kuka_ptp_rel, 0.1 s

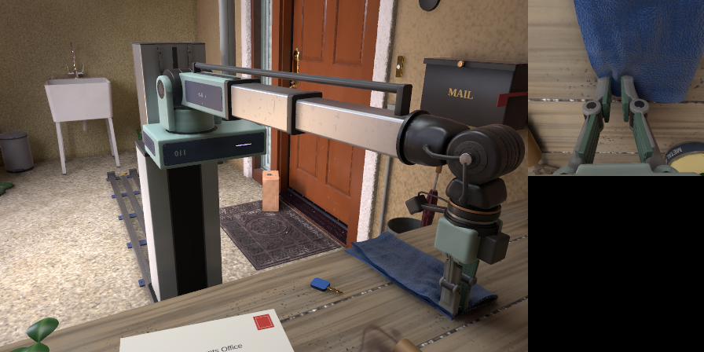R joints -8 91 211 225 0 -91 5, 936 126 921, 0 0 -100, -5 100 0, 11. Torso joints 648. Base. Camera 1232 -344 1291, -84 43 -34, 45 89 0

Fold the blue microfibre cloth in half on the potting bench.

GRIP(22.0)
